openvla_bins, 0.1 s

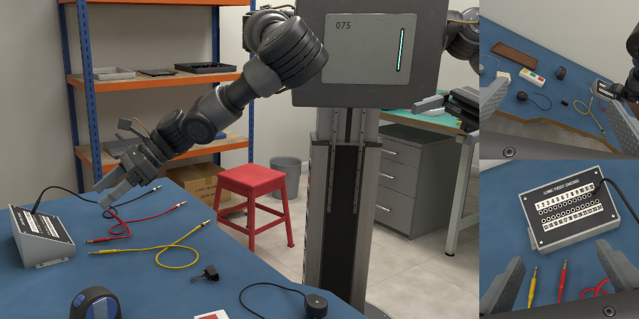R -290 74 937, -75 65 -13, -40 -28 87, 80. L 366 -67 794, -88 27 -40, -48 -51 71, 110. Camera 1265, 1 -95 -31

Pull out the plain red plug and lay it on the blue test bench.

129 122 127 129 129 126 185 128 128 128 128 128 128 255
